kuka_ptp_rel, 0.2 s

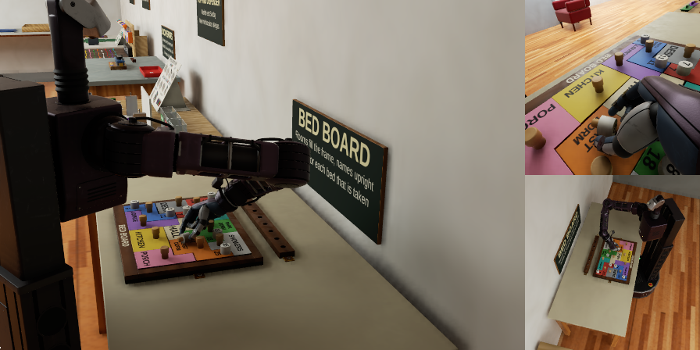R joints 81 40 -113 106 133 -49 -28, 306 -28 47, -69 3 -72, 14 99 -9, 19, tips 12 17 104, 13 62 106, 5 36 63, -8 34 56, -18 33 50. Torso joints 633. Base. Camera -529 -1068 641, 69 65 -32, 68 -73 0

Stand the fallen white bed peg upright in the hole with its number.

PTP_REL {A1 -0.27, A2 -0.08, A3 0.01, A4 -0.24, A5 -0.08, A6 0.03, A7 -0.19}
GRIP(19.3)
